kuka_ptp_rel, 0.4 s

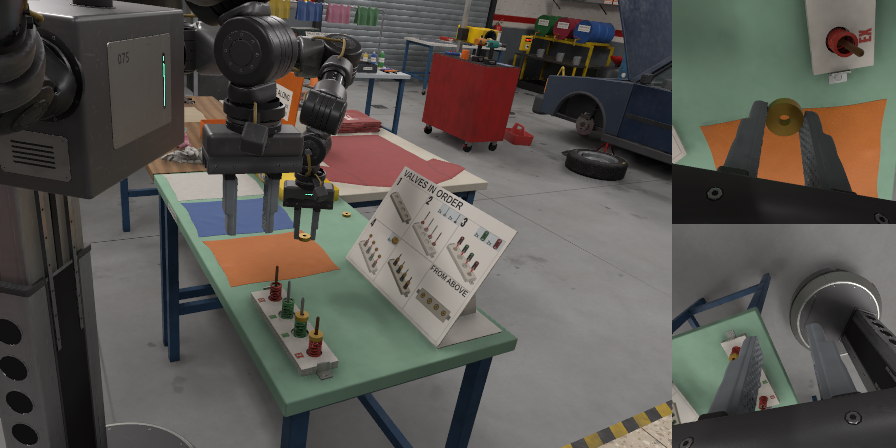R joints 140 41 -126 128 -68 28 -129, 419 -291 412, 0 0 -100, -87 -50 0, 36. L joints 91 32 -113 125 -71 -12 105, 402 219 163, 0 0 -100, -97 -24 0, 27. Torso joints 845. Base. Camera 593 -883 697, -10 91 -41, 98 16 11

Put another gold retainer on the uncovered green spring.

R: PTP_REL {A1 -0.31, A2 -0.03, A3 -0.14, A4 0.21, A5 0.27, A6 -0.48, A7 0.24}
L: PTP_REL {A1 0.92, A2 -12.64, A3 -1.20, A4 -3.40, A5 2.27, A6 1.30, A7 4.93}
L: GRIP(0.5)
SET_torso({t1 3.0})
